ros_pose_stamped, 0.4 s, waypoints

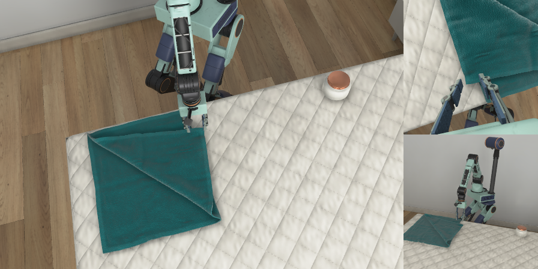R 430 289 720, 1 0 -100, 62 -79 1, 48. Camera 1014 790 2039, -37 -31 -88, -52 85 -8
pose: {position: {x: 0.4300, y: 0.2895, z: 0.7199}, orientation: {x: 0.946, y: 0.325, z: 0.003, w: 0.002}}
gripper: {position: 0.0484}

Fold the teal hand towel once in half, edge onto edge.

pose: {position: {x: 0.4195, y: 0.3086, z: 0.7193}, orientation: {x: 0.946, y: 0.325, z: 0.005, w: 0.000}}
